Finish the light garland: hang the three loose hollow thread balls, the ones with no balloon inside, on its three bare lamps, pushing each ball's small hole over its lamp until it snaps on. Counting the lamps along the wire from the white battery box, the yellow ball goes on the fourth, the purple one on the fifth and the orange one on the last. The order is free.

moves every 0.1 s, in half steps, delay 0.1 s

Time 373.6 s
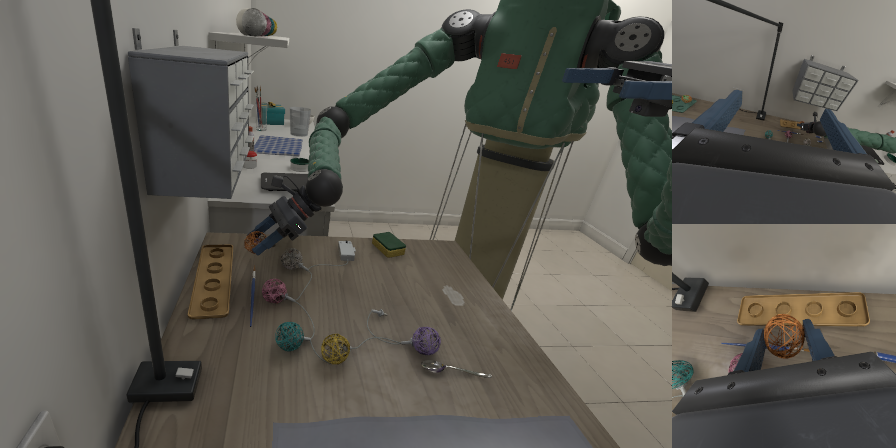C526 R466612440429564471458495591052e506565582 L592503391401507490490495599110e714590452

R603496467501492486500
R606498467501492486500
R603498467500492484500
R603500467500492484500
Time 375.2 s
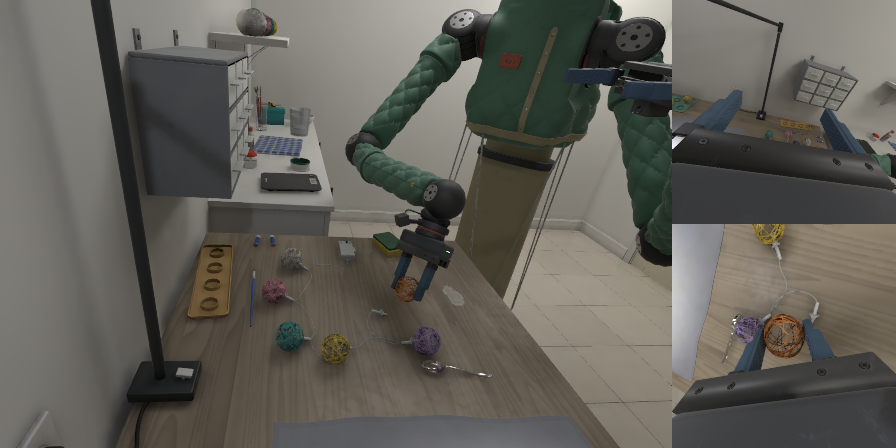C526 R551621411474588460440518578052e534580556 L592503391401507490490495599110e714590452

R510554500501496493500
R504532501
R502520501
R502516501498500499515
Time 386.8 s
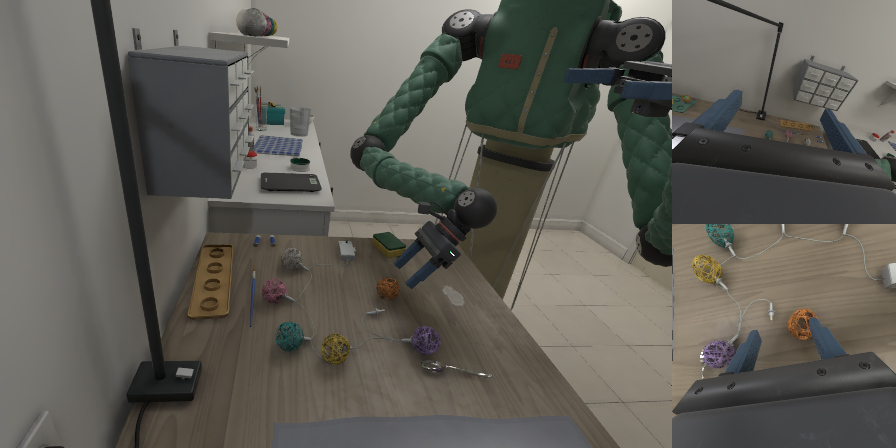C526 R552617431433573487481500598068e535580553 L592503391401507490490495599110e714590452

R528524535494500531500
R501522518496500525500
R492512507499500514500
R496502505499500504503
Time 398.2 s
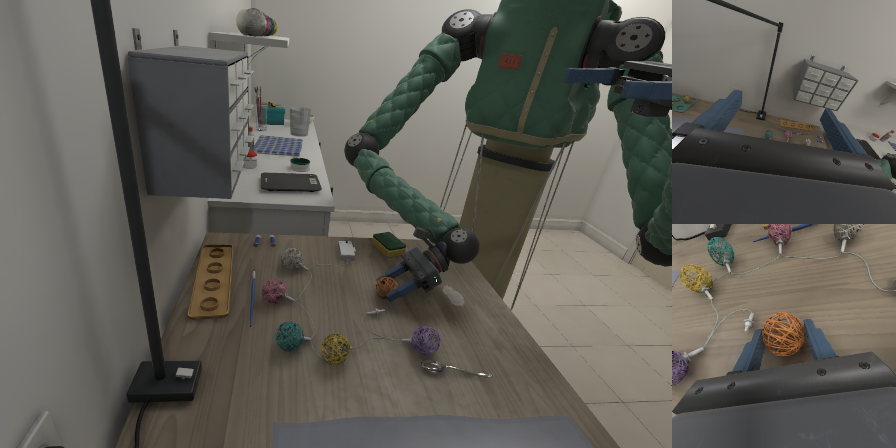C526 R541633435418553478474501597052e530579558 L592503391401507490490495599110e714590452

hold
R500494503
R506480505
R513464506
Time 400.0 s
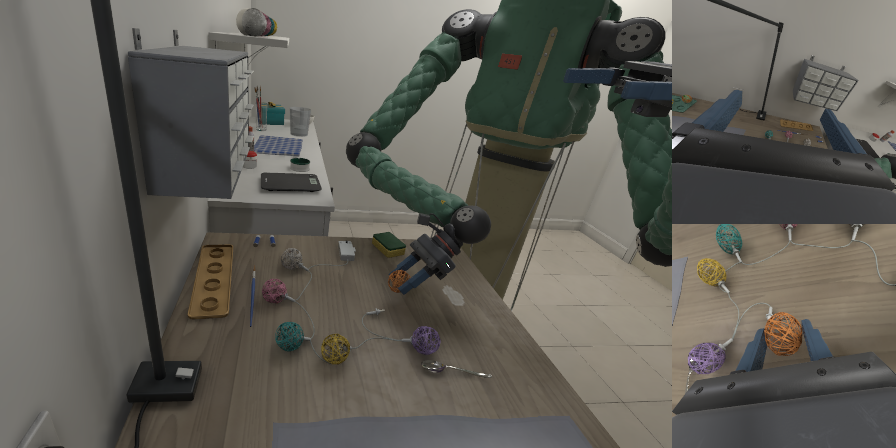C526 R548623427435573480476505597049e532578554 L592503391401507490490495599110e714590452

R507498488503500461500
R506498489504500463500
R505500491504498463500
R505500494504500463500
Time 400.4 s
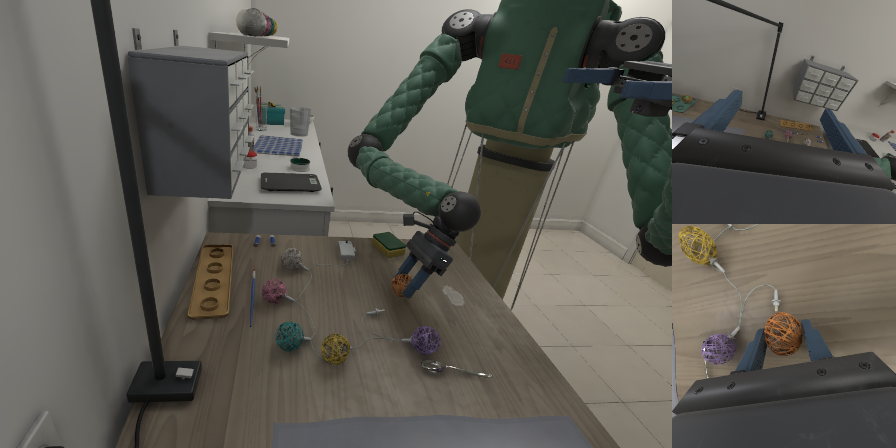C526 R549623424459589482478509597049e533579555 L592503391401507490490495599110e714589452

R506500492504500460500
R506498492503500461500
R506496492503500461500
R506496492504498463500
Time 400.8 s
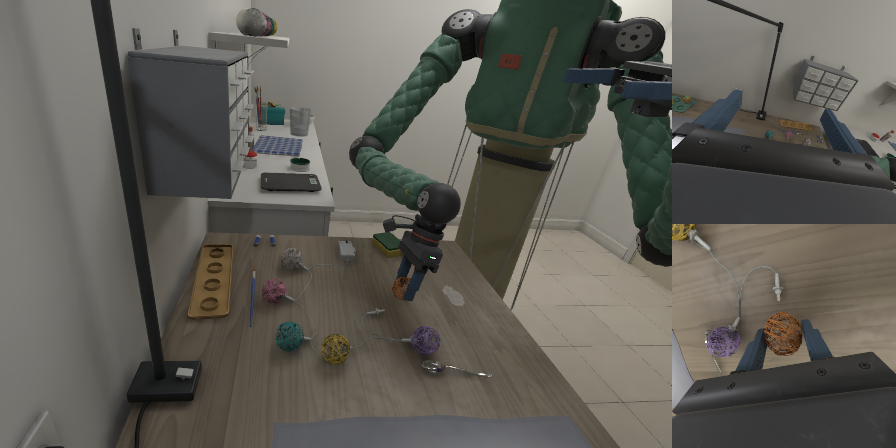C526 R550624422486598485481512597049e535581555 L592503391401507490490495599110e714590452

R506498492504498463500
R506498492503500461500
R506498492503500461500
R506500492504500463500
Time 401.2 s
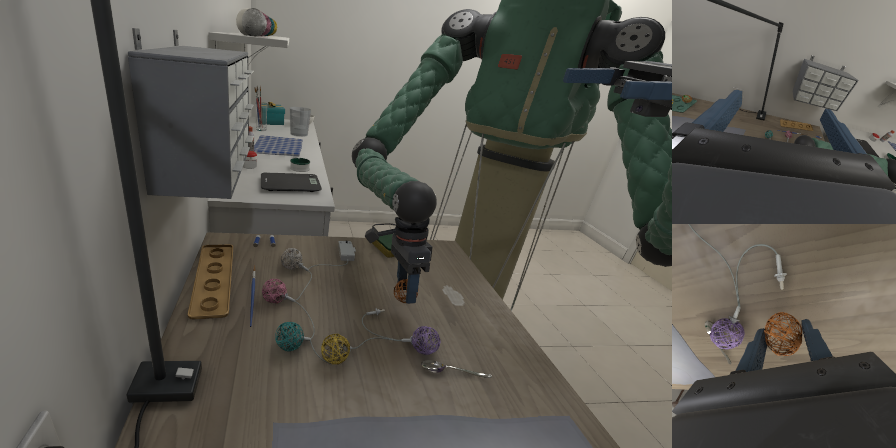C526 R552624420515598488484515598049e538581552 L592503391401507490490495599110e714590452

R507506491506500464500
R509512489505500465500
R508518486502500468500
R508522486501500473500
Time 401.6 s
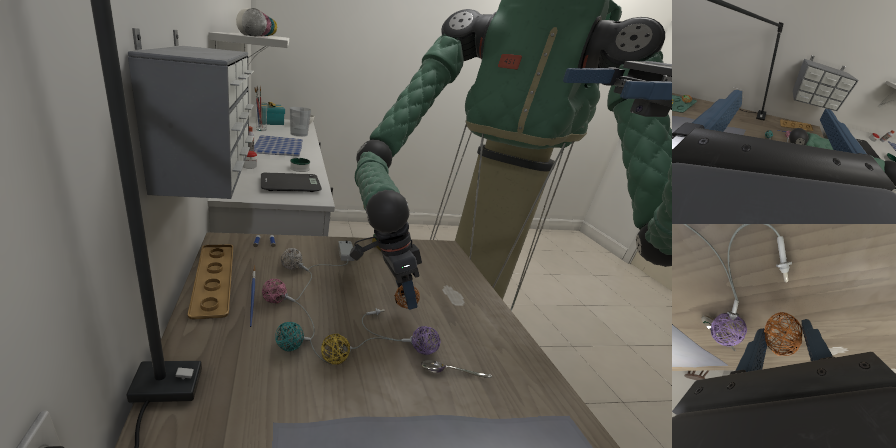C526 R553627417541591492488515598049e542582547 L592503391401507490490495599110e714590452

R505520491502500481500
R502516497502500488500
R500516500
R500516503500500500506
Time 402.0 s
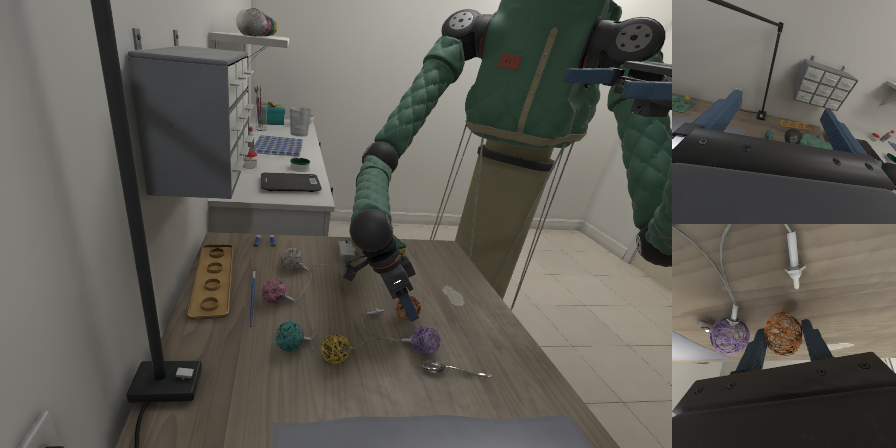C526 R554632415553585493490515598049e545581544 L592503391401507490490495599110e714590452

hold
R500500503
hold
R500496503500500500512
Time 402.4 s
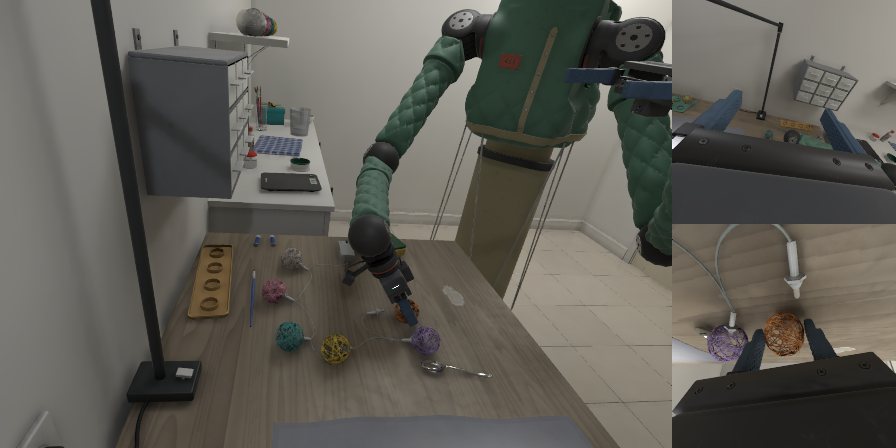C526 R554634415553585493490515598055e545581544 L592503391401507490490495599110e714590452

hold
hold
hold
hold
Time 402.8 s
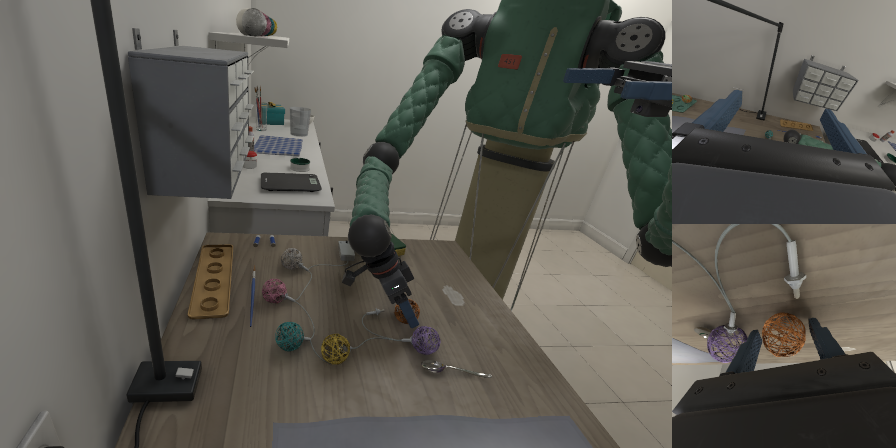C526 R554634415553585493490514598067e545581544 L592503391401507490490495599110e714590452

hold
hold
hold
hold
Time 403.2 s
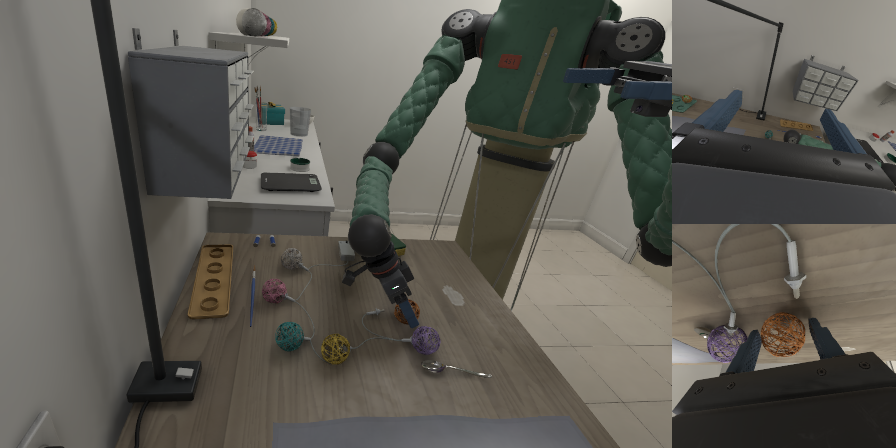C526 R554634415553585493490514598067e545581544 L592503391401507490490495599110e714590452

hold
hold
hold
hold
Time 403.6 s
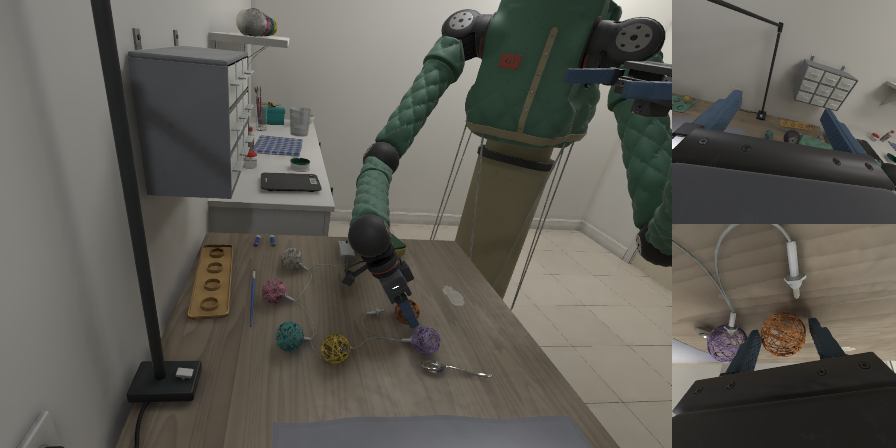C526 R554634415553585493490514598067e545581544 L592503391401507490490495599110e714590452

hold
hold
hold
hold
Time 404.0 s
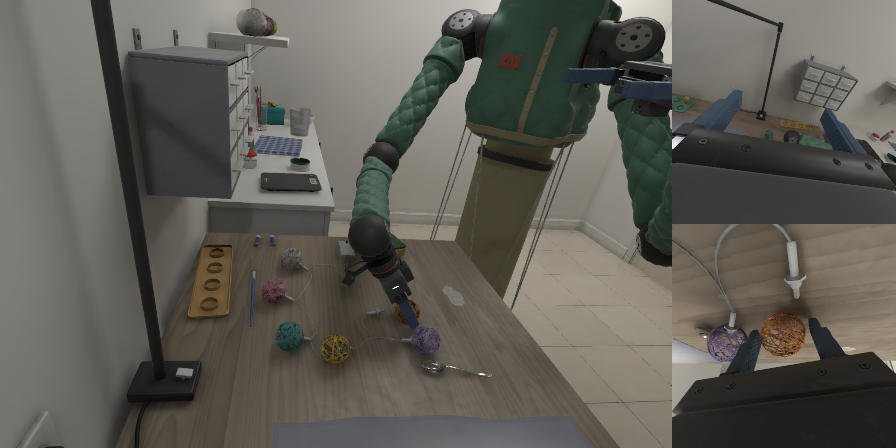C526 R554634415553585493490514598067e545581544 L592503391401507490490495599110e714590452

hold
hold
hold
hold
hold
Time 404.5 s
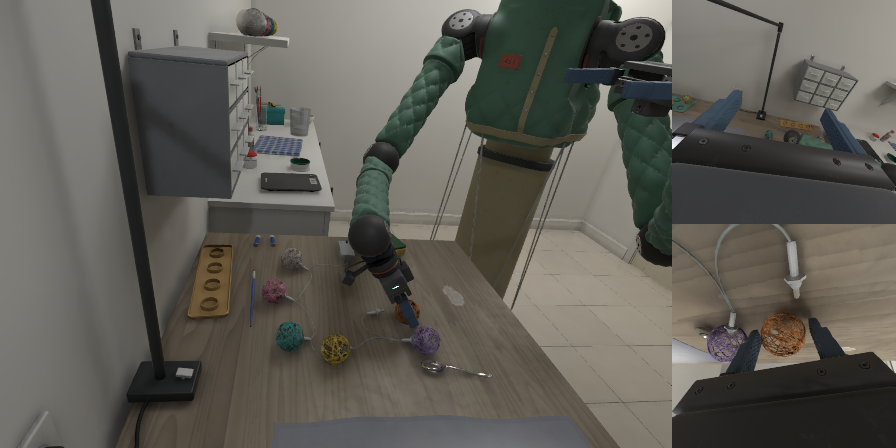C526 R554634415553585493490514598067e545581544 L592503391401507490490495599110e714590452

R498492503
R483470505
R464444507500500500491
R443436508502500504500
R427444511505500509478
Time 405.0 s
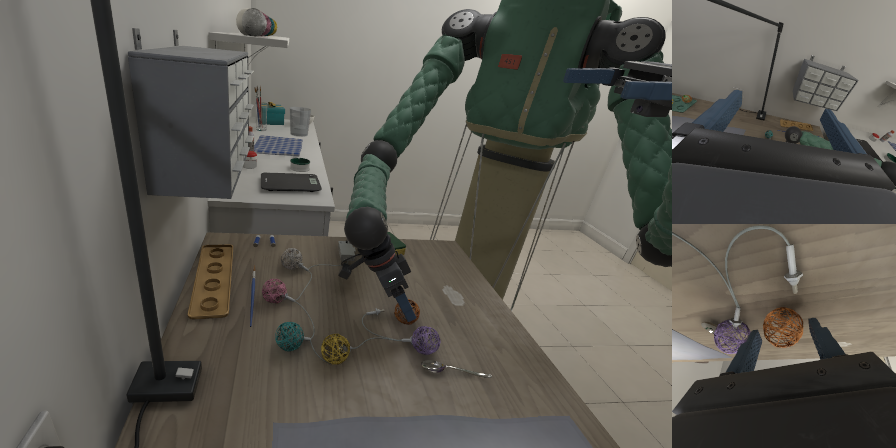C526 R549626415552585493489514598058e540578545 L592503391401507490490495599110e714590452

R412462512510500516500
R402484511515500520495
R434518509513500518500
R477542507510500513500
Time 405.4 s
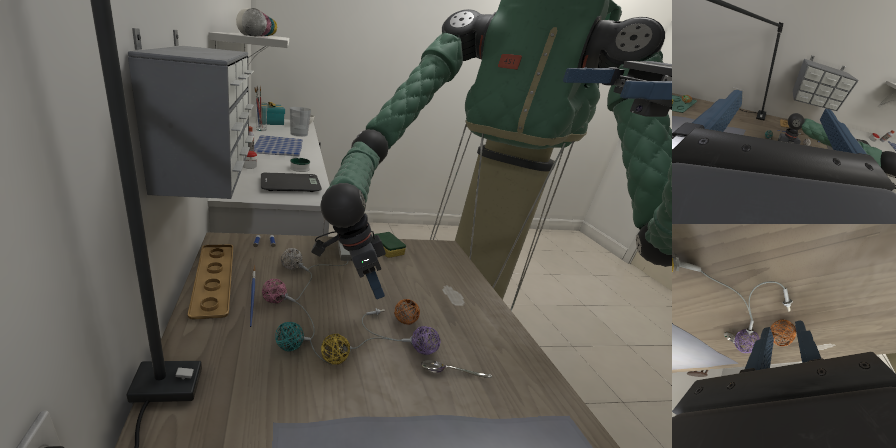C526 R530621417542591501488504599033e533569541 L592503391401507490490495599110e714589452

R498532506505500507500
R501510506
R499498504499500502500
hold
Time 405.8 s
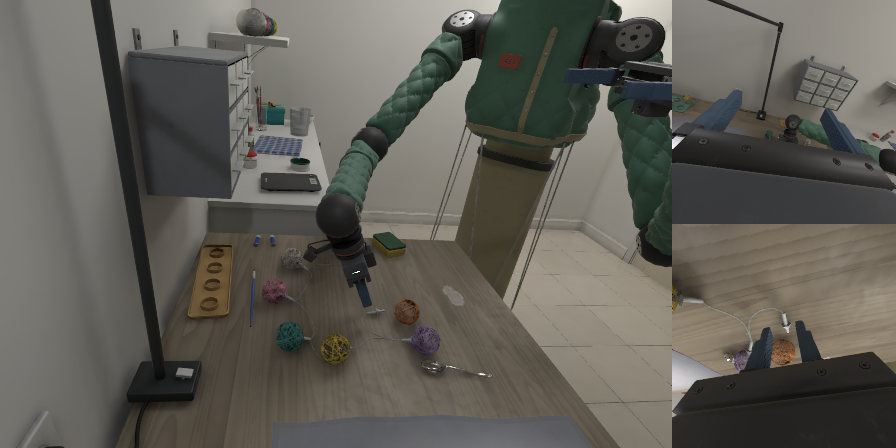C526 R529627418538593504488500599033e534570541 L592503391401507490490495599110e714590452

hold
hold
R502498501
hold
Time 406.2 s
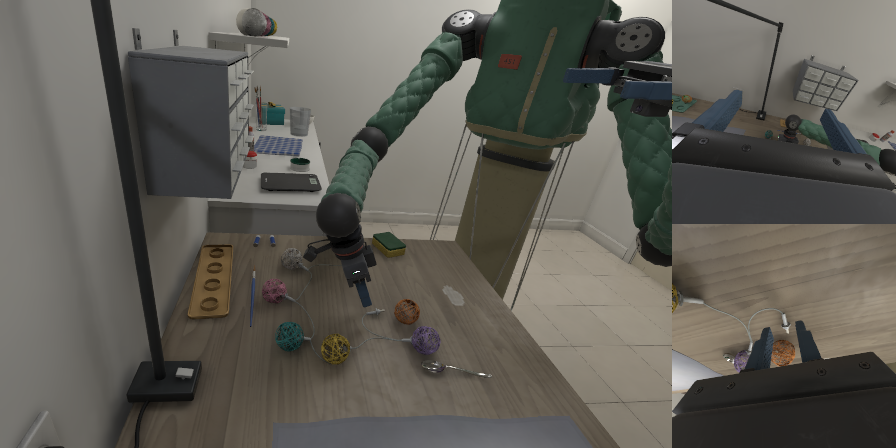C526 R529627417537593504488501599033e534569540 L592503391401507490490495599110e714590452

hold
hold
R509516505500500500492
R518536506
R518536506
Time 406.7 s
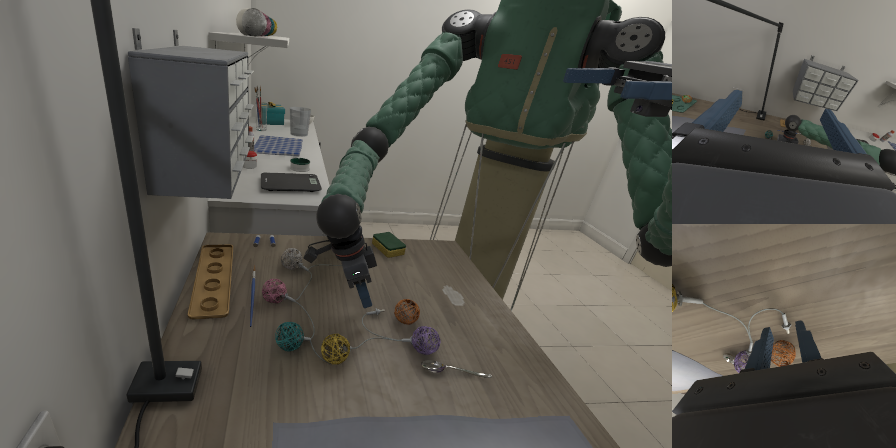C526 R530630418537593504488500599033e536571540 L592503391401507490490495599110e714590452

R512526504500498500500
R509522505
R509520505
R508510503
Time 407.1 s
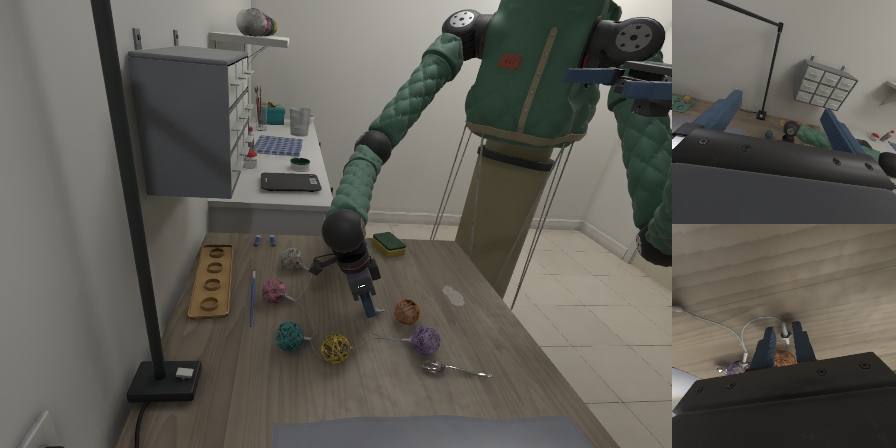C526 R533636418537593505487500599025e538572540 L592503391401507490490495599110e714590452

R503500502
hold
R500500503500502500476
hold
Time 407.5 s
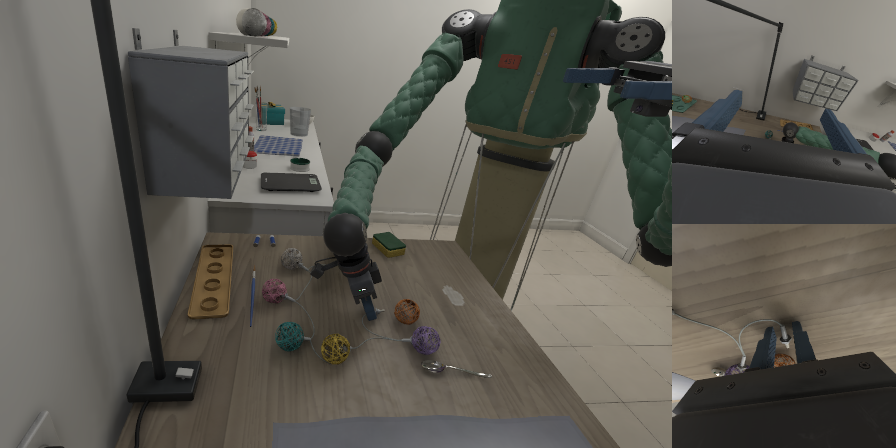C526 R533637418537593505488500599018e538573540 L592503391401507490490495599110e714590452

R500500503500500500500
hold
hold
hold
R502480501495498509500
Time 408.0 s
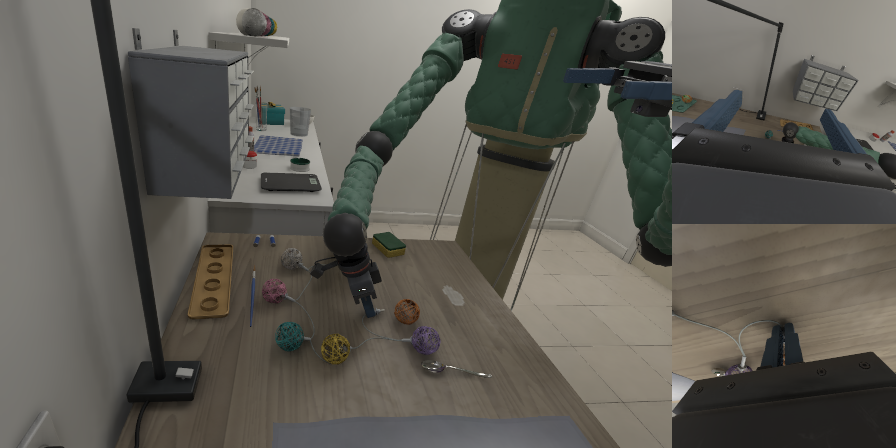C526 R533637418537593505488500599005e538572540 L592503391401507490490495599110e714590452

R502464501491496518500
R502458501489494524500
R500464503486492527500
R502468501485490532500
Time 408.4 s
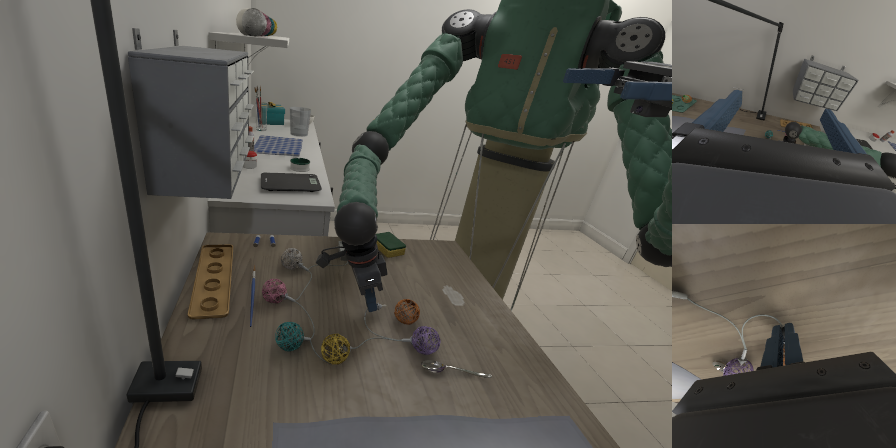C526 R534631418524597500484504599005e534574546 L592503391401507490490495599110e714590452

R500472500484490533500
R503474500485492532500
R502476501485492532500
R504474501485490532500
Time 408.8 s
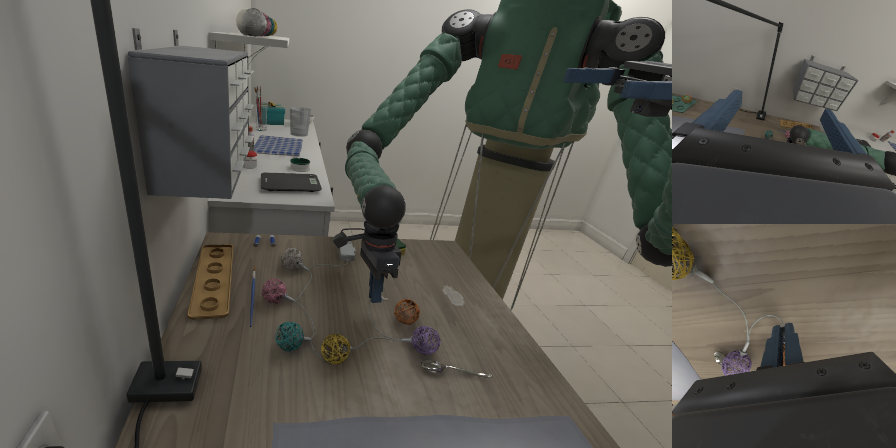C526 R534626418500599489475511596005e530574551 L592503391401507490490495599110e714590452

R504474501484490533500
R504476501484492533500
R507478501484492533500
R510480500484490533500
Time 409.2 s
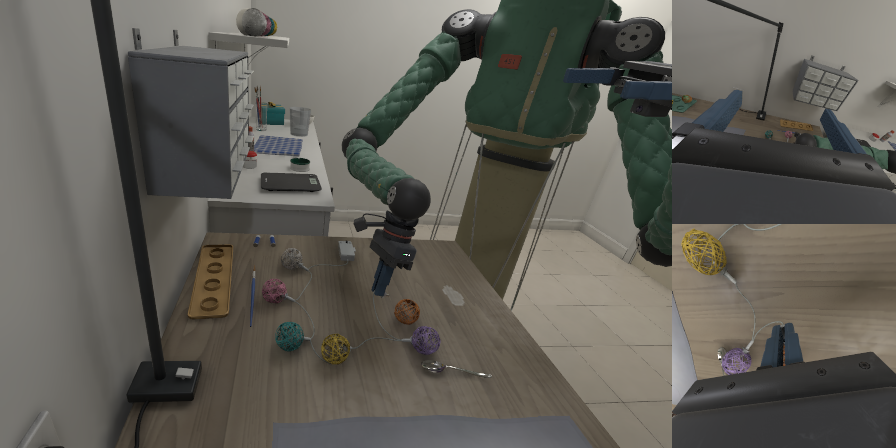C526 R535621417476594477466514593005e526574556 L592503391401507490490495599110e714590452

R513480500484490533500
R517482498484492533500
R518484499484492533500
R518484499485492532500
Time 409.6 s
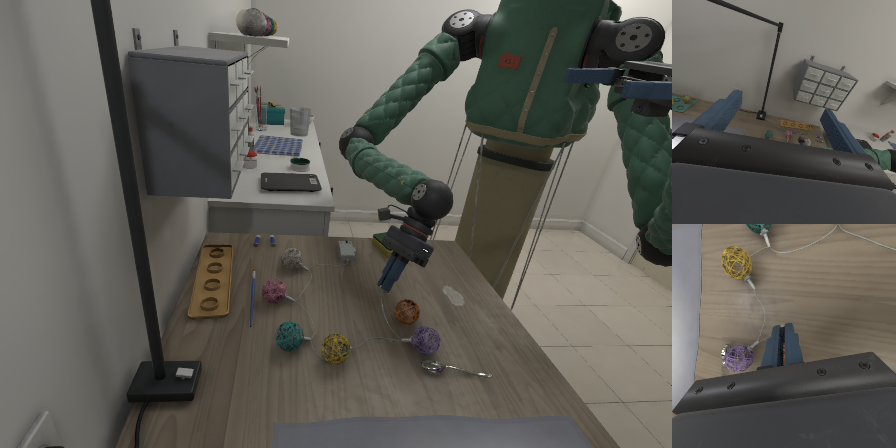C526 R538617417456582464456515588005e525574558 L592503391401507490490495599110e714590452

R518484499485492532500
R520486501484490533500
R520488501484490533500
R521488499485492532500
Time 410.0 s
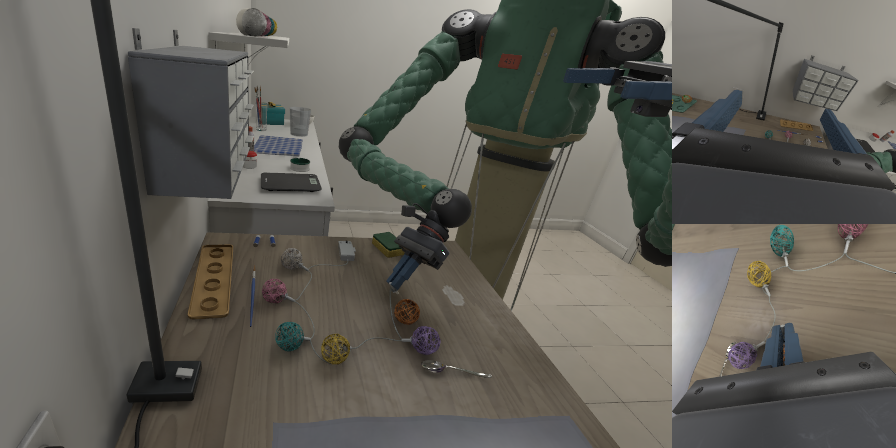C526 R542615416441564451446513583005e525575559 L592503391401507490490495599110e714589452

R521490499485492532500
R522494497484490533500
R521496499484492533500
R523496500484492533500
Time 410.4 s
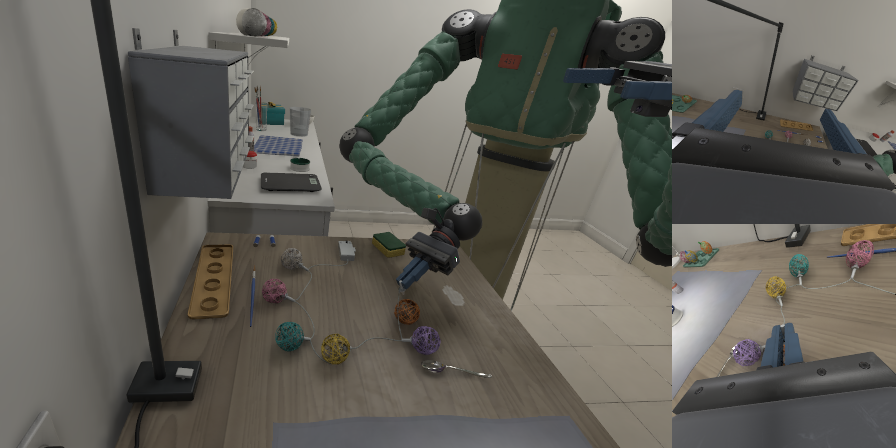C526 R547614415431542441438508578005e526576558 L592503391401507490490495599110e714589452

R523496500484492533500
R520498501488492528500
R516498500490494523500
R508496499493496512500
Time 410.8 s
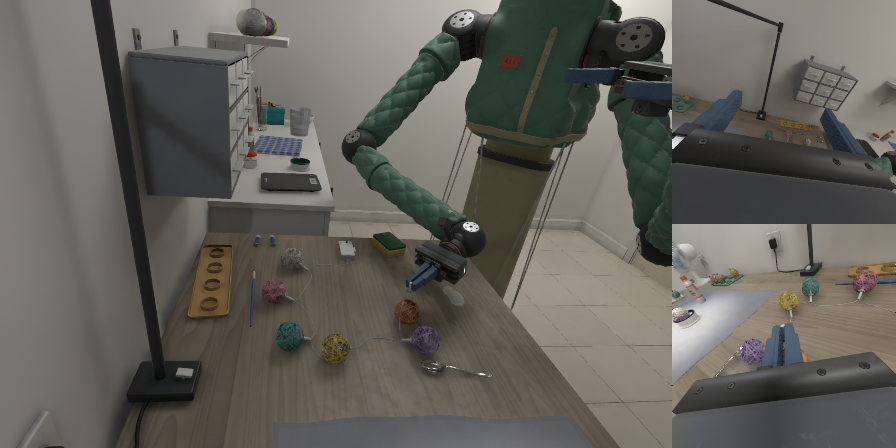C526 R552614415428518433432500574005e528576557 L592503391401507490490495599110e714589452

R503496502
hold
hold
hold
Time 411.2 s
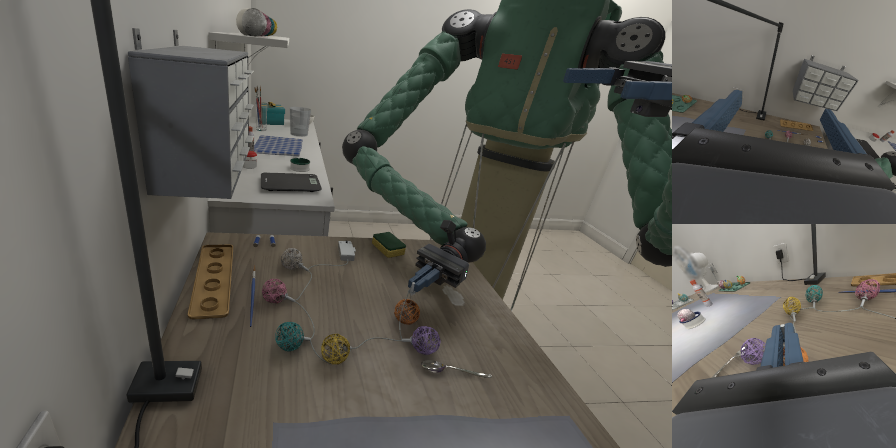C526 R552614415428516433432500573005e528576557 L592503391401507490490495599110e714589452

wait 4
R498512503
R496526502502500501500
R499530502
R500528503
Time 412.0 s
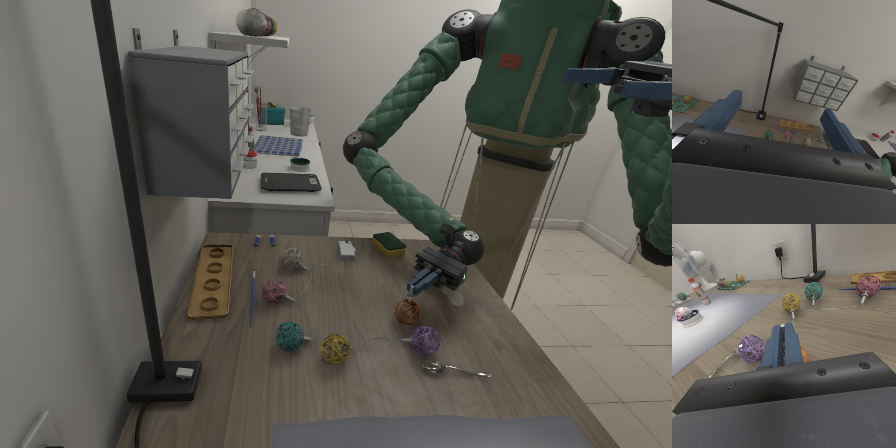C526 R552617415428516433432499573005e529578557 L592503391401507490490495599110e714589452

R499516502
R496504499
R499504502
R503504502
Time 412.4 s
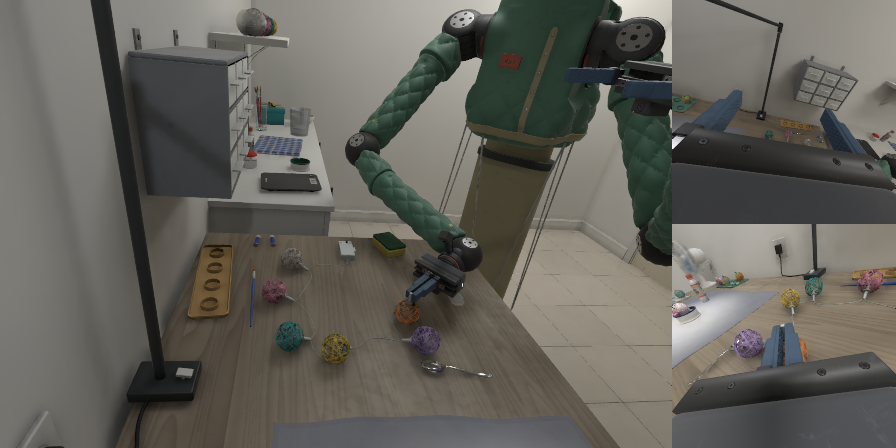C526 R552620414428515433432499573005e530578557 L592503391401507490490495599110e714589452

R505504507
R503504510
R497504510
R494504508
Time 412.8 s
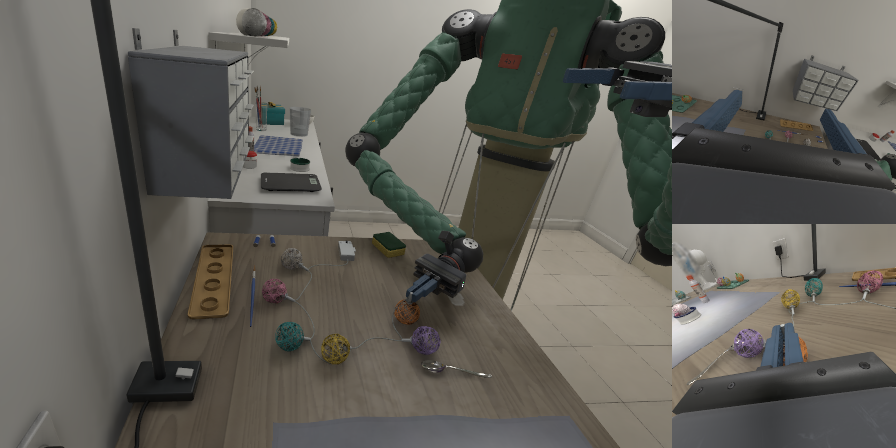C526 R552620415428514432432500573005e530578557 L592503391401507490490495599110e714589452

R496504505
R499502502
R500494503
R500486503501500498500e497492490
